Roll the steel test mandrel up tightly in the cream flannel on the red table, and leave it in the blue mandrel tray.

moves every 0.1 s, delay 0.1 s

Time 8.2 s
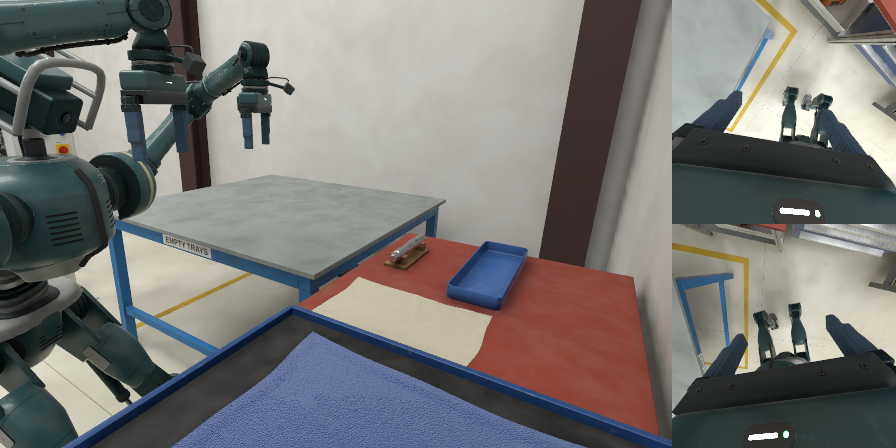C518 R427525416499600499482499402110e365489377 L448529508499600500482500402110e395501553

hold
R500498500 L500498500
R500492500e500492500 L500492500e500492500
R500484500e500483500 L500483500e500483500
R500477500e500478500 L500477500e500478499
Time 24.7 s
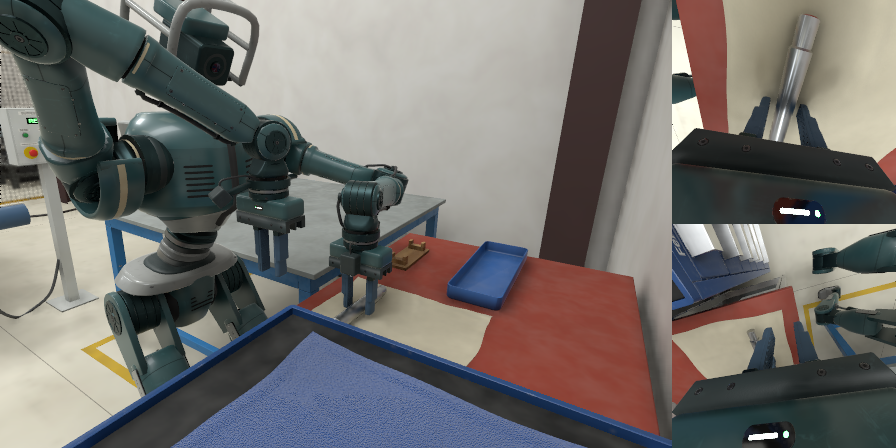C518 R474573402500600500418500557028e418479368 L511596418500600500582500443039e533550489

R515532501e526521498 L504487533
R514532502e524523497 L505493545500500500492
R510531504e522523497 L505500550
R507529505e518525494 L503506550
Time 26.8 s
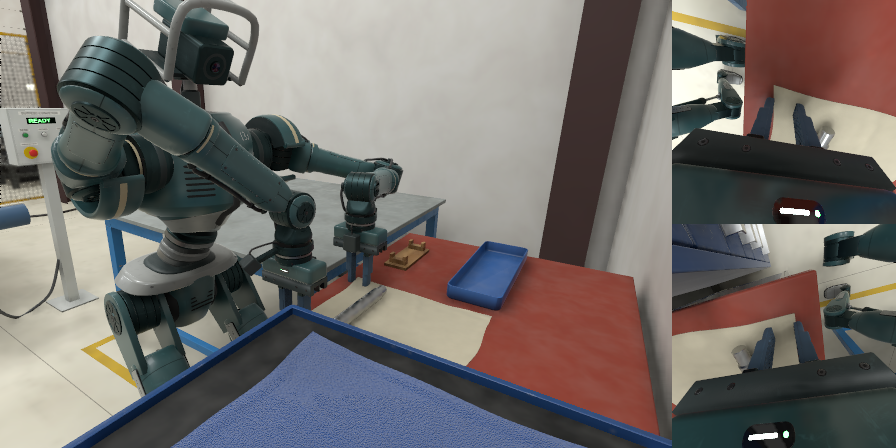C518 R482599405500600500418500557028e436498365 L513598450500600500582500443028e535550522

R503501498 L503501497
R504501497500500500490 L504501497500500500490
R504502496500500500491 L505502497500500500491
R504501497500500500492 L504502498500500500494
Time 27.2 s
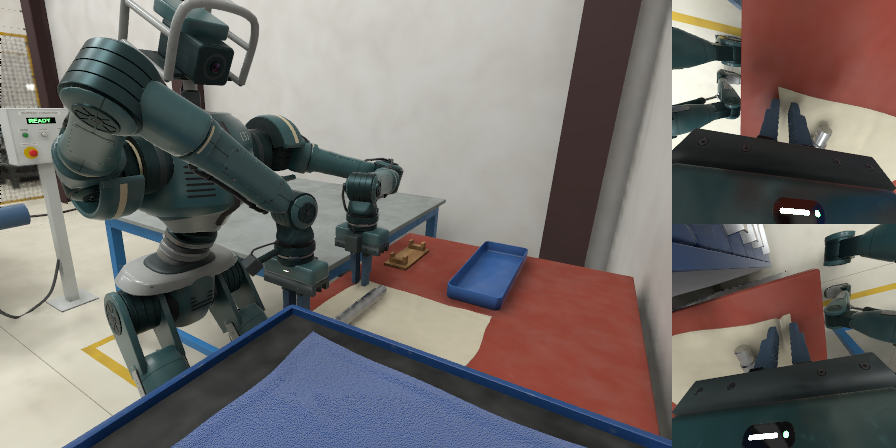C518 R483599404500600500418500557013e436498365 L514598449500600500582500443010e535550521

R503502498500500500495 L503502498
R502502498
hold
hold
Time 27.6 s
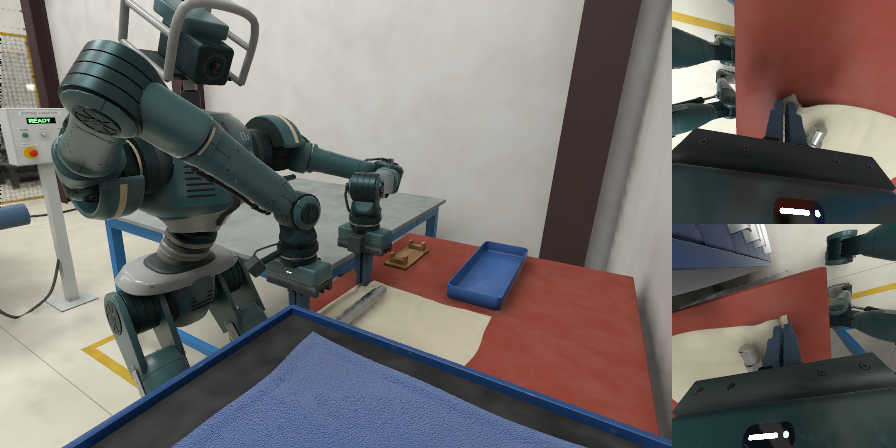C518 R484599403500600500418500557002e436499365 L515598449500600500582500443005e535550521

hold
R502493498 L503493498
R505484496 L506484497
R509478494 L509477494500500500495
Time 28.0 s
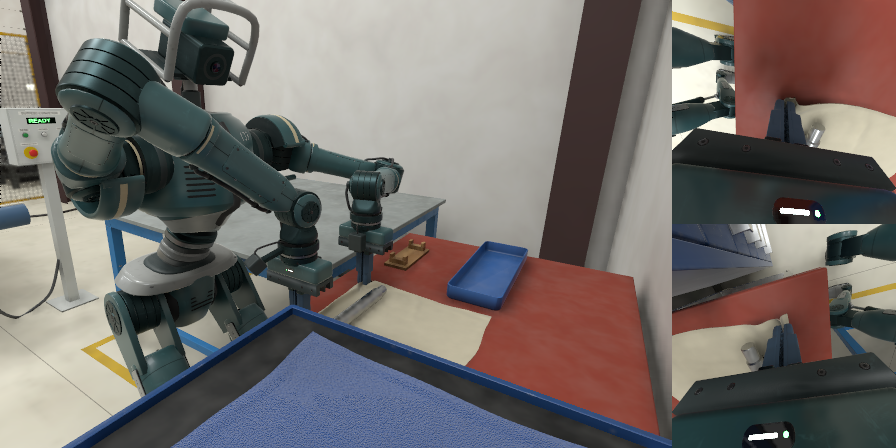C518 R485596402500600500418500557002e435498364 L516595448500600500582500443003e536548520

R512478491 L512476492
R516482488 L517480489
R519487486 L521487487
R521494484 L524495485
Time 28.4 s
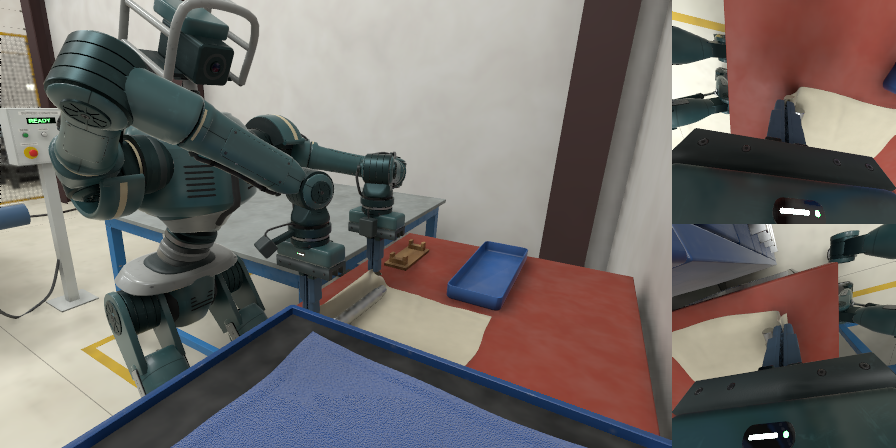C518 R490588398500600500418500557002e433497364 L522587444500600500582500443002e537545517

R521501484 L524502486
R519508486 L521508487
R515512488499500500510 L517512490500500499510
R510510492 L511511493
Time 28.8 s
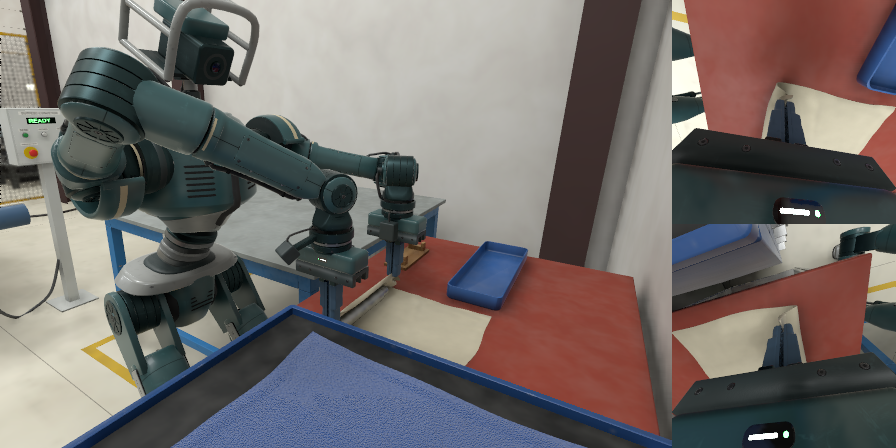C518 R499590392500600500418500557005e437502364 L532589438500600500582500443004e537545512

R505505495500500500513 L506505496499500500514
R504499497 L504499497
R505495498499500499512 L504495498500500500506
R508492500497500496500 L505491499
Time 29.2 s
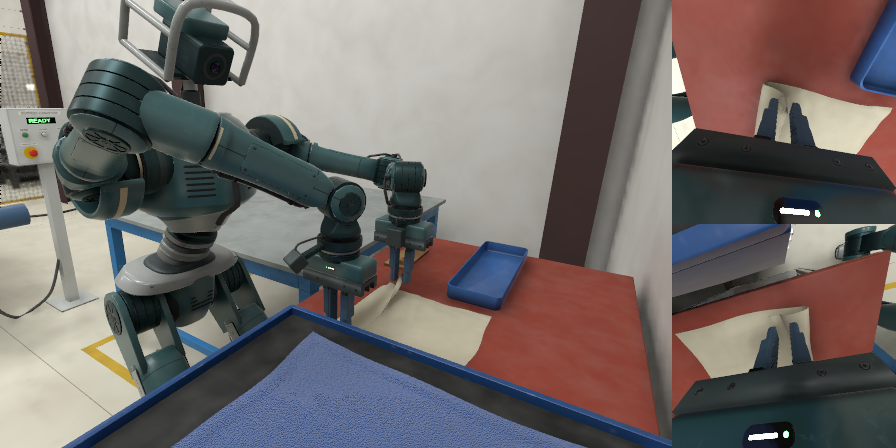C518 R502591390500600500418500557026e438503364 L534590436500600500582500443024e537545511

R511490501494500492520e500485508 L507487500499500500509
R513487503491500488500e499479512 L514483500498500500500
R515484505490500485519e499476515 L521480499496500500505
R513486506489500484500e499477516 L530482497493500500500
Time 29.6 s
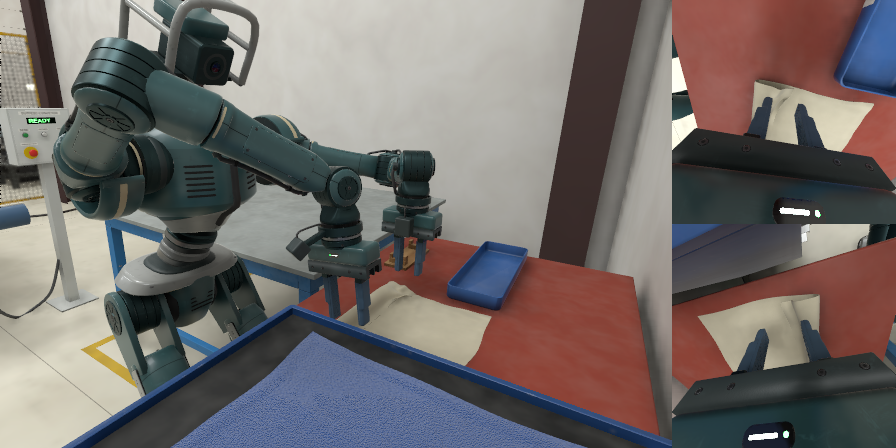C518 R507585391516598488420520556055e438495369 L540583436500600497582499443038e537542511

R511487508489500484513e500481515 L537485494491501500504
R509489508489500484500e501487512 L540489493490501500500
R509489508489500484513e502493508 L540489491489501500504
R508489509489500484500e504494510 L540490491489501500500
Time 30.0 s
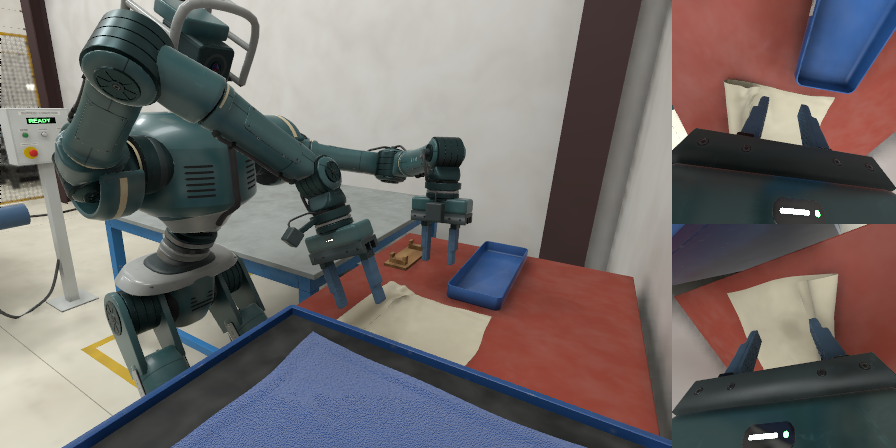C518 R511580394538588473427547550077e438489374 L556577433499599483581491443046e538540513

R508488510489501484514 L541490491488501500503
R507489510489501484500 L539490492489501499500
R506490510489500484514 L536490493490501499500
R505491510489500484500 L528493494493501500500
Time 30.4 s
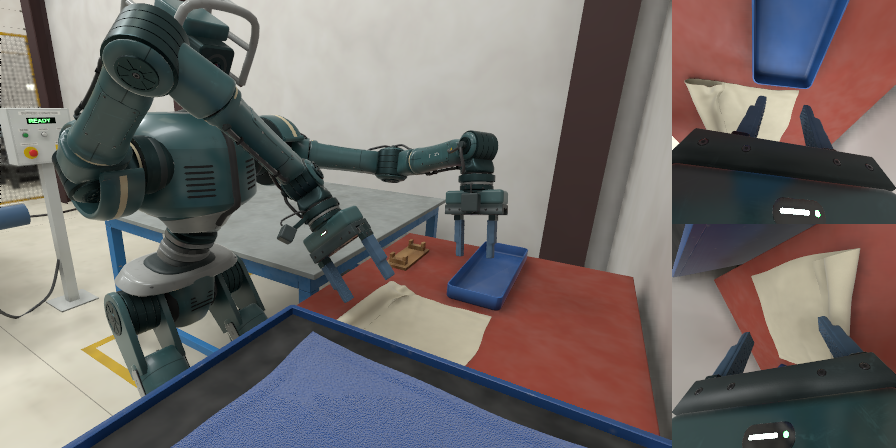C518 R514576398555574461439567542095e441487379 L571573430498595469581483443049e538540512

R504492511489500484510 L518496496495500500500
R503494512489500484500 L508498498
R502495513489500484500 L503499500499500499500
R502500513489500484500
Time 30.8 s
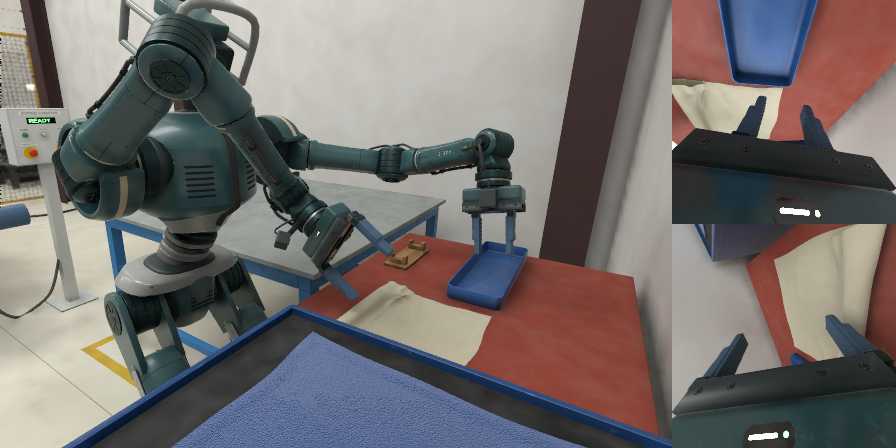C518 R516573403570552451458586529110e447488387 L578572428498593463580480444049e538539509

R502505512489501485500e525527516
R501506511491501487500e522533506
R500504509493500489500e516530502
R500502505e509518503
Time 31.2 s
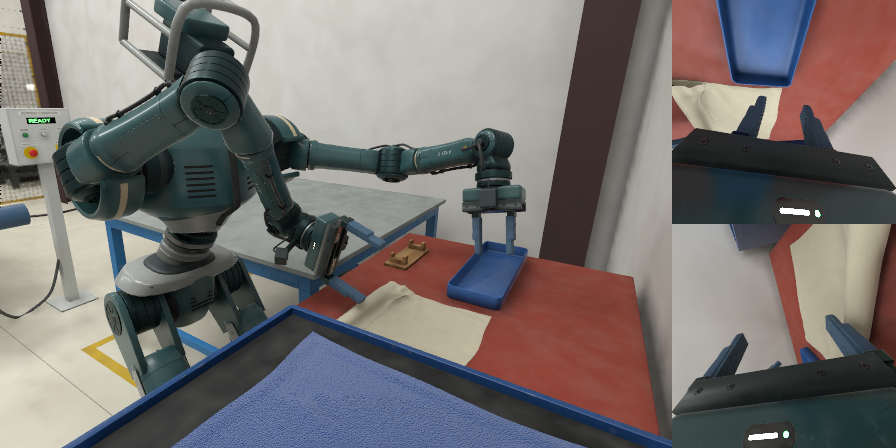C518 R516574408579527445478596516110e458500394 L578572428498593463580479444049e538539509

R500501501498500498500e503507501
hold
hold
R499508501
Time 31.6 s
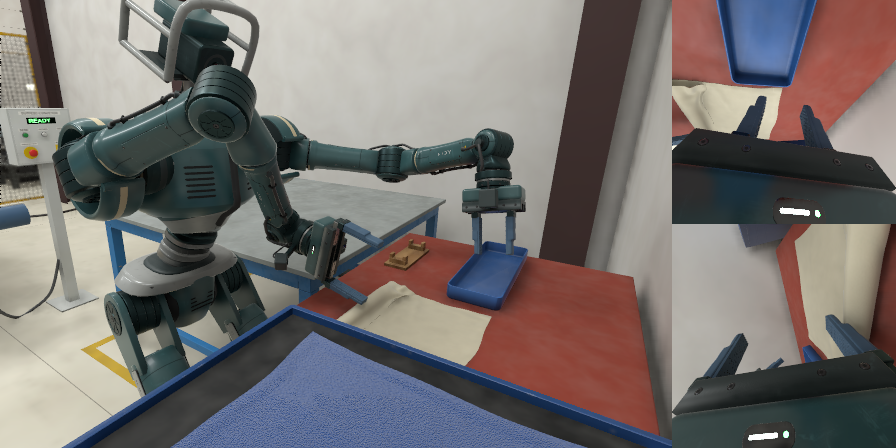C518 R516574409580524444480597514110e459502394 L578572428498593463580479444049e538539509

R499515501
R503513498
R508507494
R515507489
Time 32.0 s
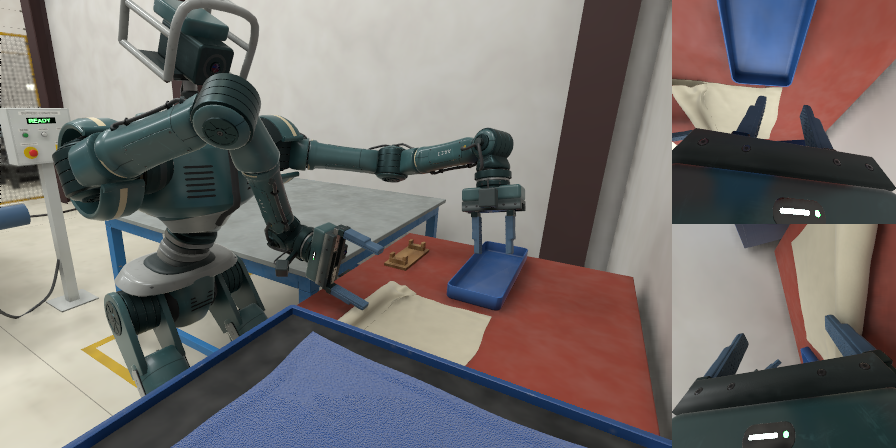C518 R518577408580523444481597513108e460505394 L577571429499593463580479444049e538539509

R521507485e498508487
R525507482e497513481
R527508480
R529508479
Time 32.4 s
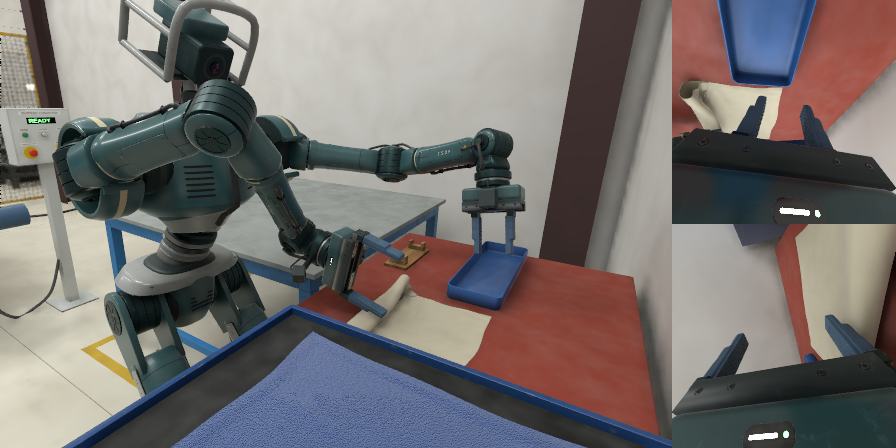C518 R526578402580524444481597514108e459507390 L578572429498593463580479444049e538539509

R530509479
R530510478
R529509479
R527508480
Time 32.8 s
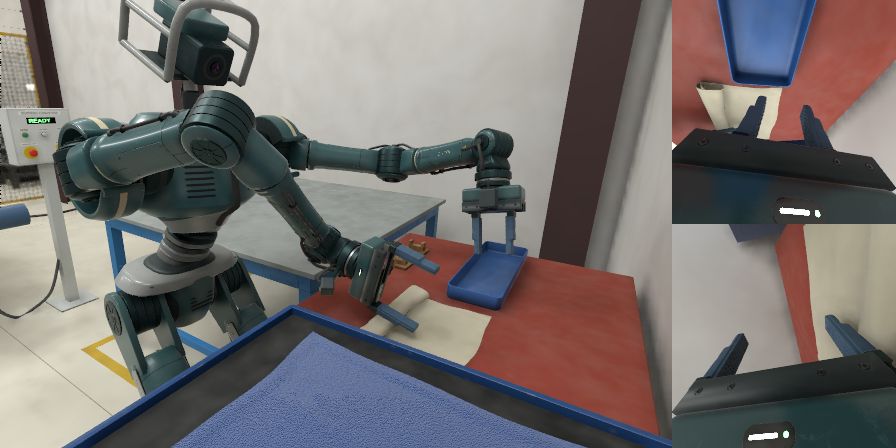C518 R540580392579524444480597514108e459512387 L578572429498593463580479444049e538539509

R525507482
R520506486
R514506490
R507505494e500511495
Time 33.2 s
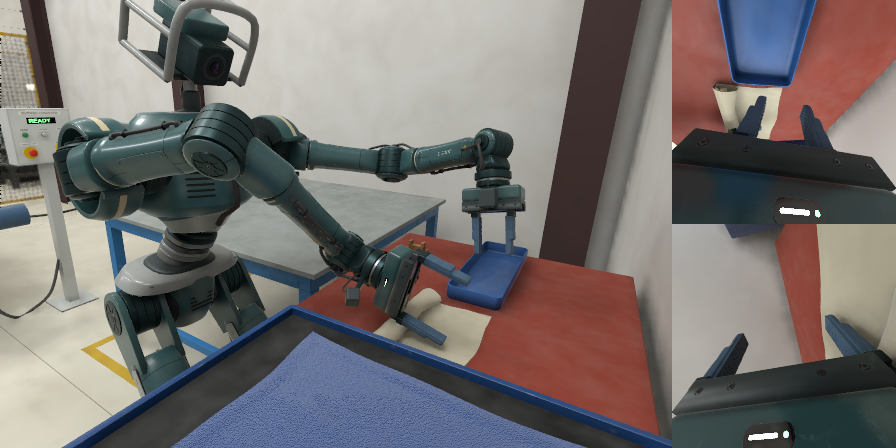C518 R549581386579525444479597515109e460515386 L578572429498593463580479444049e538539509

R502502498e499510493
R498496501
R494490504
R483486512
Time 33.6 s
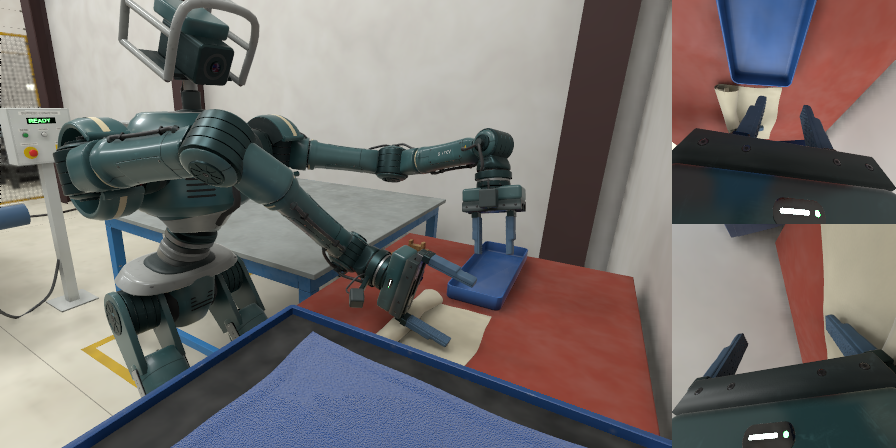C518 R549580386579525445479597515110e459517384 L578572428498593463580479444049e538539509

R472486519
R467490523
R468494523
R476497517e500491505
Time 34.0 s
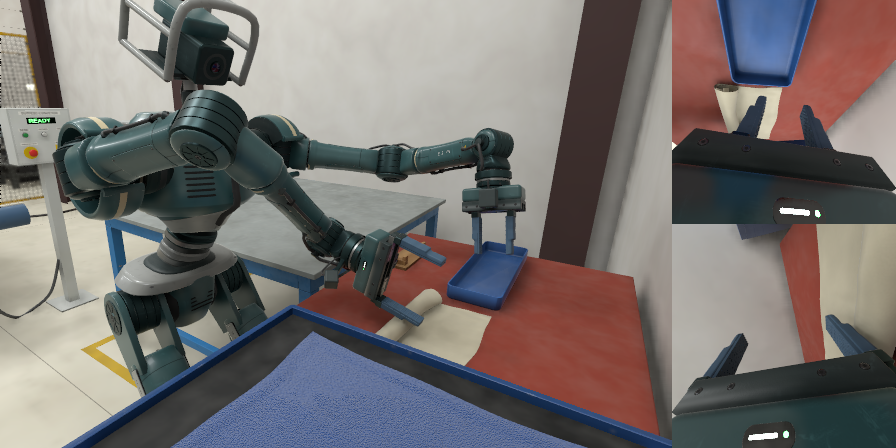C518 R536575395580524445480597514110e457510383 L578572428498593463580479444049e538539509

R485498510e500494504
R494499504
R498500501
hold
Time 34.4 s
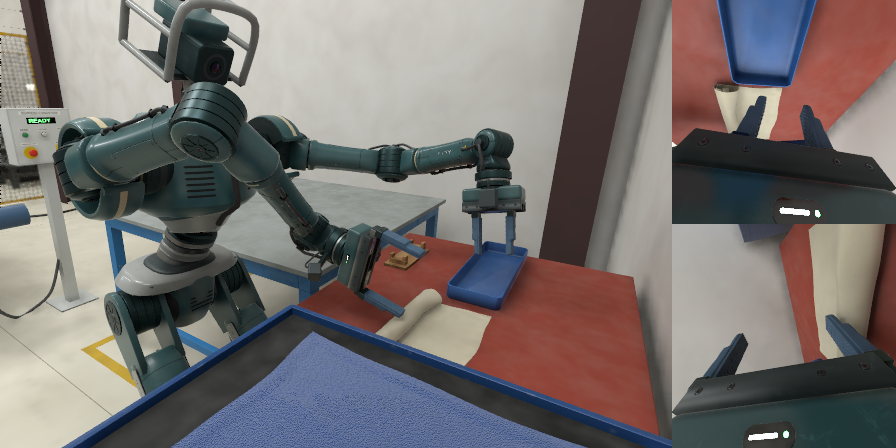C518 R532574398580524445480597514110e457508384 L578572428498593463580479444049e538539509

hold
R500507501
R500514501
R504512498
R508508494
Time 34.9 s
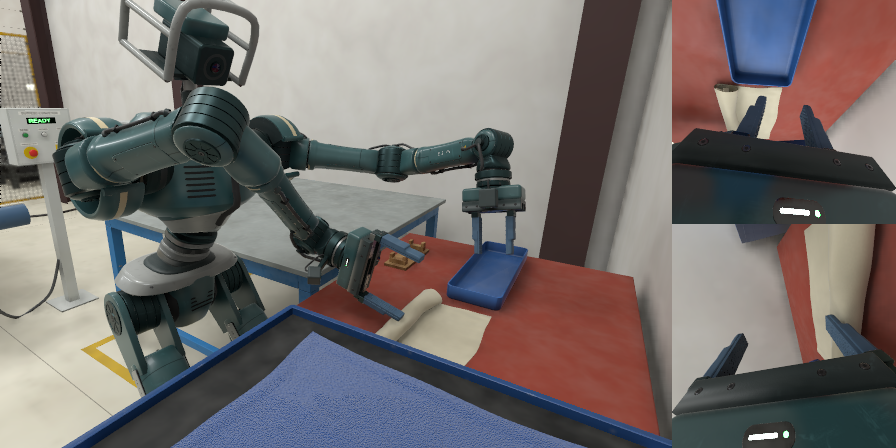C518 R532577398580523444481597513108e458511385 L578572429498593463580479444049e538539509

R514508490
R519508486
R524507483
R526507482
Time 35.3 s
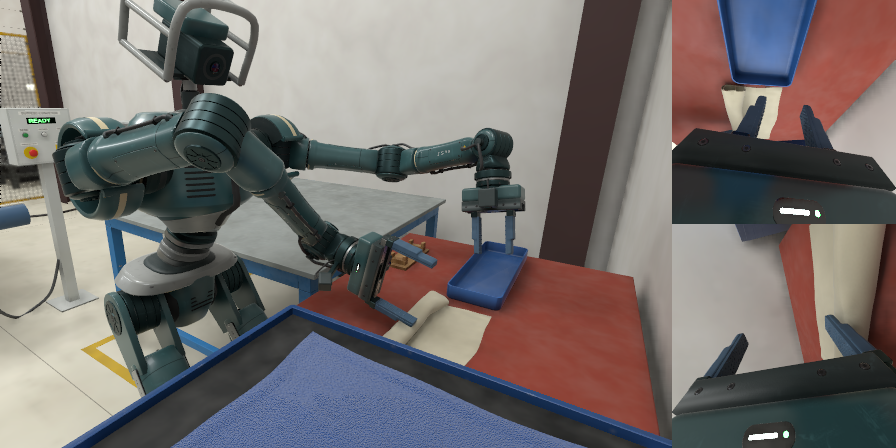C518 R539577393580523444481597513108e458513384 L577572429498593463580479444049e538539509

R527508481
R527508480e504510503
R528508480
R528508480
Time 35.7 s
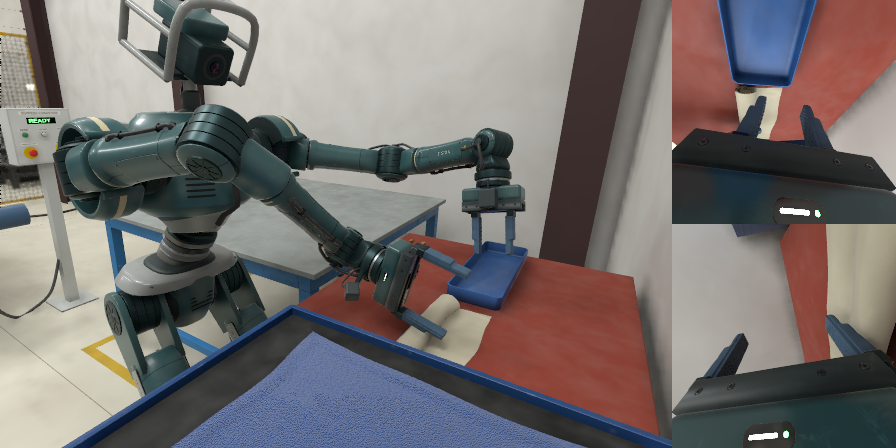C518 R550578385579524444480597514109e459516384 L577572429499593463580479444049e538539509

R527509480
R524507483
R518506488
R513505491
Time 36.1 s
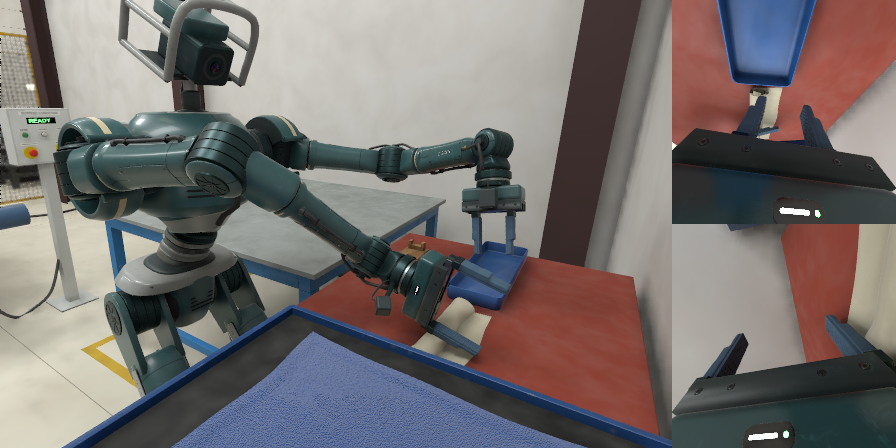C518 R561580377579525444480597514109e461523386 L578572429498593463580479444049e538539509

R507504495e500511498
R503501498e498508495
R498495501e498500495
R494490504e497492495
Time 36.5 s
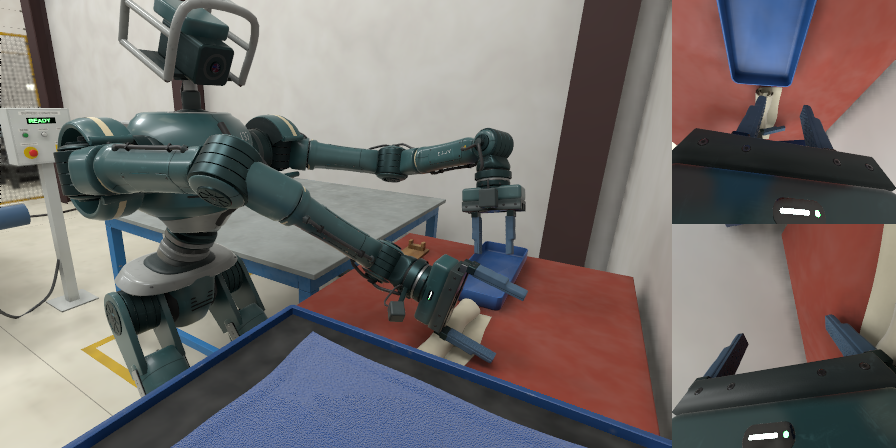C518 R564581376579525445479597514110e460525385 L578572428498593463580479444049e538539509

R485486511
R475487518
R470491521
R470494521
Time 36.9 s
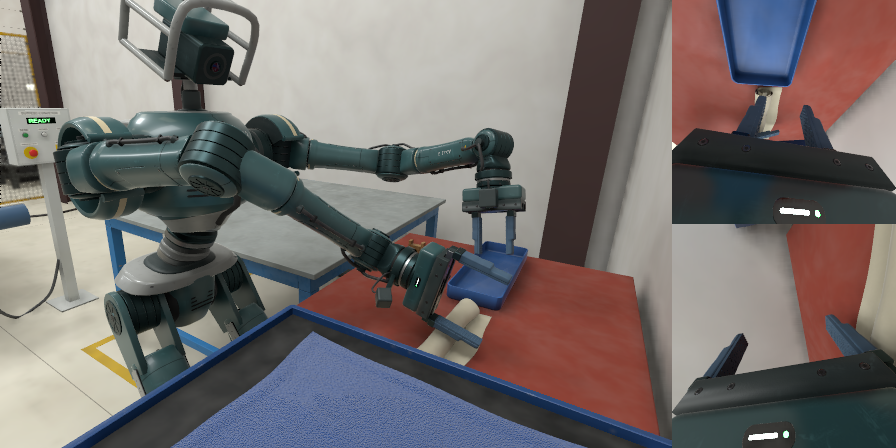C518 R556575381580524445480597514110e458517381 L578572428498593463580479444049e538539509

R478497515
R487499509
R495499503
hold
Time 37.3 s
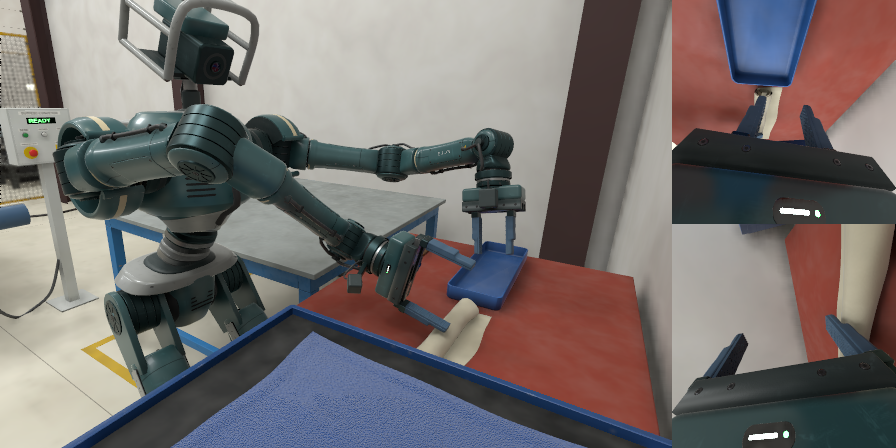C518 R548574387580524445480597514110e457515380 L578572428498593463580479444049e538539509

hold
hold
hold
hold
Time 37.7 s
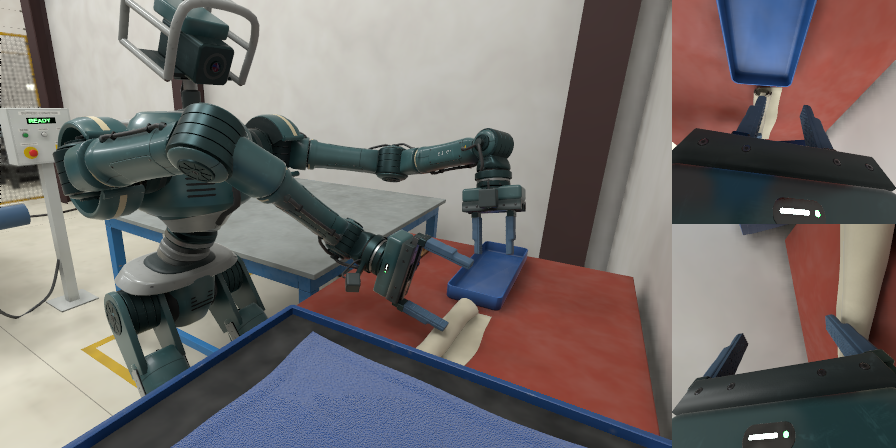C518 R548574387580524445480597514110e457515380 L578572428498593463580479444049e538539509

hold
hold
hold
hold
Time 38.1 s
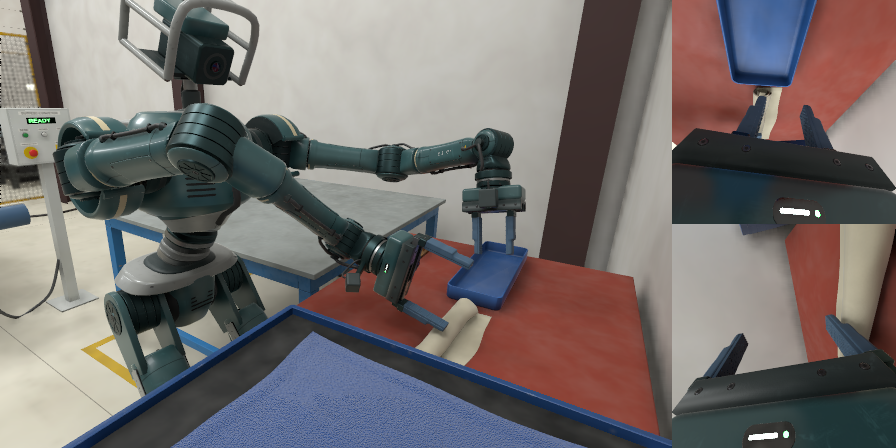C518 R548574387580524445480597514110e457515380 L578572428498593463580479444049e538539509

hold
hold
R499508501
R498514501
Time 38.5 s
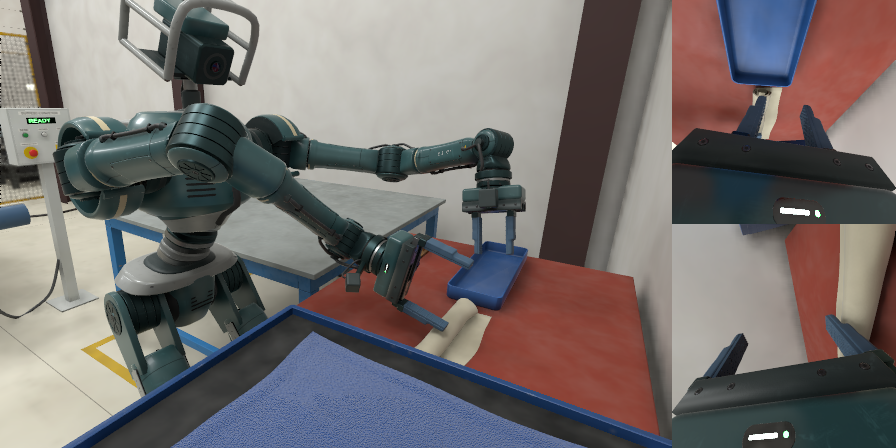C518 R548574387580524445480597514110e457515380 L578572428498593463580479444049e538539509

R502511499
R507506495
R513507491e503505504
R518507487
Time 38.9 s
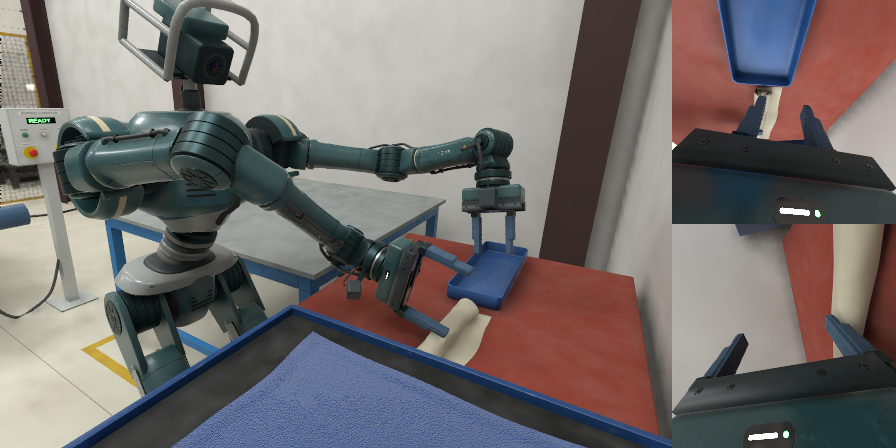C518 R549577386580523444481597514109e458518381 L577572429498593463580479444049e538539509

R521506485
R523506484
R525507483
R525508483
